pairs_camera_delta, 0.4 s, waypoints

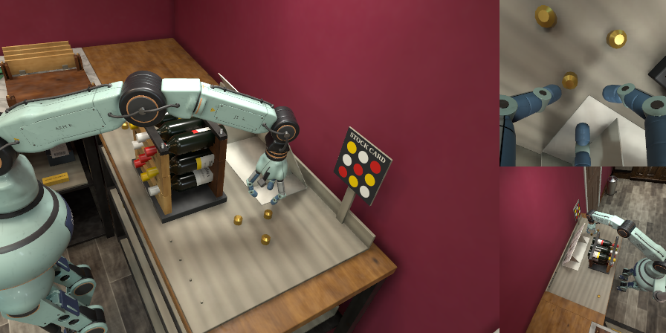R 50 81 1088, -14 75 64, -59 -59 55, 52, tips 0 -35 146, 29 17 146, -29 17 146. Base. Camera 868, 11 -75 -65

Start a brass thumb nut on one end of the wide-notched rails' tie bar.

position x=+14 y=+30 z=+13 rotation rx=+0.5 ry=-0.4 rz=-2.8 grip=+7 thumb thumb_x=+0 thumb_y=-2 thumb_z=+0 index index_x=+3 index_y=+2 index_z=+0 middle middle_x=-3 middle_y=+2 middle_z=+0 | base forward=+0 left=+0 turn_left=+0.0
